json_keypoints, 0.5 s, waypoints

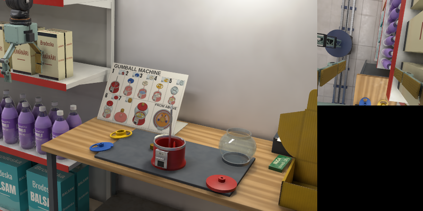R 93 585 253, 0 0 -100, 0 100 0, 176. Camera 1446 -760 789, -42 84 -33, 89 46 4
{"arm": {"points": [93.5, 584.9, 373.4, 93.5, 487.0, 253.4, 93.5, 683.0, 253.5]}}

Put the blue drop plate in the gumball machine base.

{"arm": {"points": [108.7, 583.7, 373.6, 118.4, 486.2, 253.5, 99.2, 681.3, 253.6]}}
